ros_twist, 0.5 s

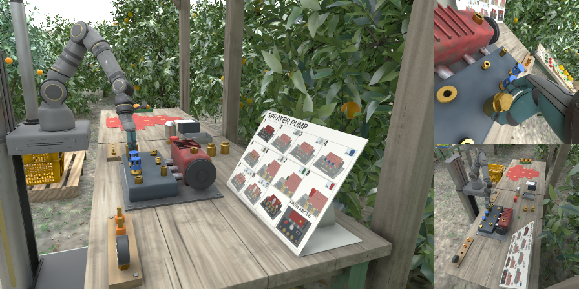R 336 -299 119, 2 12 -99, -2 -99 -12, 36, tips 14 14 104, 20 63 105, 5 62 105. Base. Camera 266 -1363 412, 35 90 -27, 94 -35 3

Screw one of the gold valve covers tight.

twist: {linear: {x: -0.001, y: 0.000, z: 0.000}, angular: {x: -0.01, y: 0.00, z: -2.13}}
gripper: {position: 0.021}
thumb: {thumb_x: 0.000, thumb_y: 0.000, thumb_z: 0.000}
index: {index_x: 0.000, index_y: 0.000, index_z: 0.000}
middle: {middle_x: 0.000, middle_y: 0.000, middle_z: 0.000}
cmd_vel: {linear: {x: 0.000, y: 0.000}, angular: {z: 0.000}}
